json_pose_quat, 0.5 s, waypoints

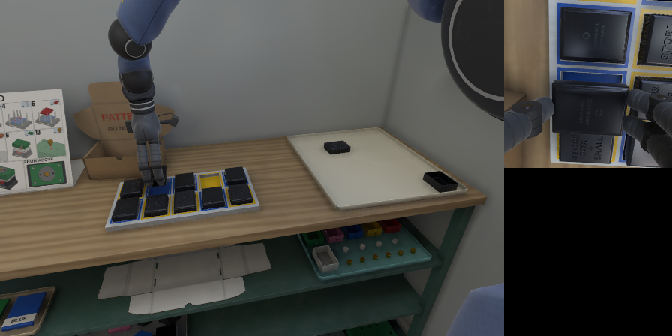R 436 -874 72, 0 0 -100, 4 100 0, 72, tips 0 -46 176, 15 48 178, -15 48 178. Base. Camera 337 -80 498, -20 -85 -49, -97 24 -2
{"arm": {"position": [0.436, -0.874, 0.072], "rotation": [0.001, 0.022, 1.000, 0.000], "gripper": 0.072, "thumb": [0.000, -0.046, 0.176], "index": [0.015, 0.048, 0.178], "middle": [-0.015, 0.048, 0.178]}, "base": [0.000, 0.000, 0.000]}

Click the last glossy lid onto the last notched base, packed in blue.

{"arm": {"position": [0.436, -0.872, 0.049], "rotation": [-0.004, 0.022, 1.000, 0.001], "gripper": 0.057, "thumb": [0.000, -0.019, 0.170], "index": [0.015, 0.026, 0.175], "middle": [-0.015, 0.026, 0.175]}}
